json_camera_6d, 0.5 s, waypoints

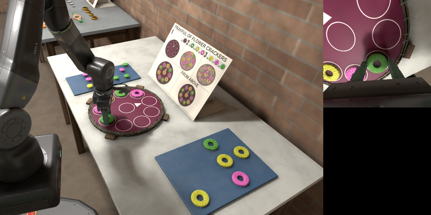R -224 37 1052, -5 77 63, 4 63 -77, 56. Base. Camera 739, 4 -77 -63
{"arm": {"position": [-0.224, 0.037, 1.052], "rotation": [0.998, 0.013, 0.059, 0.037, 0.632, -0.774], "gripper": 0.056}, "base": [0.000, 0.000, 0.000]}

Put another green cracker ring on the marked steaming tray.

{"arm": {"position": [-0.224, 0.041, 1.055], "rotation": [0.998, 0.009, 0.061, 0.042, 0.635, -0.771], "gripper": 0.067}, "base": [0.000, 0.000, 0.000]}
